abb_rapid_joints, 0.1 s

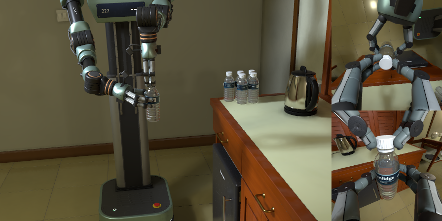R joints 39 -11 36 72 -59 -8, 666 85 190, 33 91 -26, 94 -35 0, 44, tips 0 -30 145, 12 31 146, -12 31 146. L joints 61 -15 39 -8 -101 2, 668 88 262, 0 0 -100, -99 17 0, 21, tips 0 19 145, 12 -17 146, -12 -20 146. Torso joints 890. Camera 2090 -8 642, -94 10 -33, 12 99 -4
T_ROB_R: MoveAbsJ [38.8,-10.8,35.8,72.3,-58.5,-8.2], vmax, fine, tool0;
T_ROB_R: g_MoveTo 44.1;
T_ROB_R: Set_thumb [0.0,-30.2,144.6];
T_ROB_R: Set_index [11.5,30.7,146.2];
T_ROB_R: Set_middle [-11.5,31.4,146.2];
T_ROB_L: MoveAbsJ [61.2,-15.0,39.4,-7.5,-101.3,2.1], vmax, fine, tool0;
T_ROB_L: g_MoveTo 20.7;
T_ROB_L: Set_thumb [0.0,19.3,144.7];
T_ROB_L: Set_index [11.5,-17.1,145.7];
T_ROB_L: Set_middle [-11.5,-19.8,146.4];
Set_torso [890.3];

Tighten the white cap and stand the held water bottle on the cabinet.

T_ROB_R: MoveAbsJ [38.7,-10.7,36.0,72.3,-58.6,-8.2], vmax, fine, tool0;
T_ROB_R: g_MoveTo 29.2;
T_ROB_R: Set_thumb [0.0,0.2,132.9];
T_ROB_R: Set_index [11.5,7.0,138.7];
T_ROB_R: Set_middle [-11.5,6.7,138.8];
T_ROB_L: MoveAbsJ [61.2,-15.0,39.5,-7.5,-101.4,2.1], vmax, fine, tool0;
T_ROB_L: g_MoveTo 5.9;
T_ROB_L: Set_thumb [0.0,3.8,138.8];
T_ROB_L: Set_index [11.5,-6.7,141.9];
T_ROB_L: Set_middle [-11.5,-6.0,141.5];
